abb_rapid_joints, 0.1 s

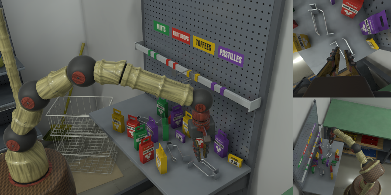R joints 6 28 23 58 10 67 -110, 764 -34 98, 8 15 -99, 98 16 10, 16. Torso joints 17. Base. Camera 603 -994 924, -4 86 -51, 100 3 -4
MoveAbsJ [6.1,28.2,23.4,57.6,9.9,67.3,-109.6], vmax, fine, tool0;
g_MoveTo 16.4;
Set_torso [17.1];
Set_base [0.0,0.0,0.0];

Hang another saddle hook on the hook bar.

MoveAbsJ [7.2,24.8,25.4,61.3,13.7,63.6,-103.4], vmax, fine, tool0;
Set_base [0.1,-0.1,0.0];
